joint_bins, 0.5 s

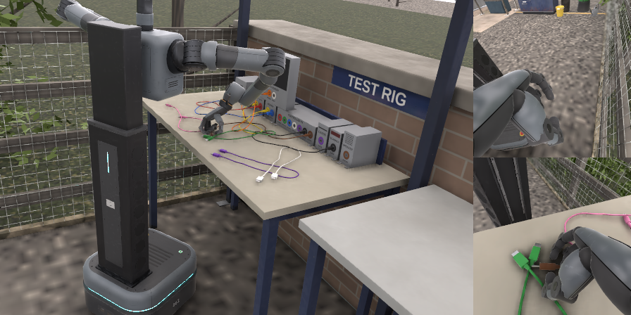R joints 66 75 -103 112 -66 57 116, 278 -181 842, -35 -31 -88, -28 94 -22, 13, tips 17 26 108, 26 66 109, 6 44 75, -13 40 67. L joints 86 110 -107 120 -86 102 44, 281 438 991, 5 47 -88, 97 18 15, 18, tips 17 -22 108, 26 -71 109, 6 -44 74, -13 -41 66. Torso joints 676. Base. Camera -1252 -1207 1568, 79 46 -41, 53 -85 7

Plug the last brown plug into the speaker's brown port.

128 128 128 127 128 128 127 14 128 131 128 128 124 127 128 128 128 128 128 128 128 128 128 128 128 128 128 49 128 128 128 128 128 128 128 128 128 128 128 128 128 128 128 128
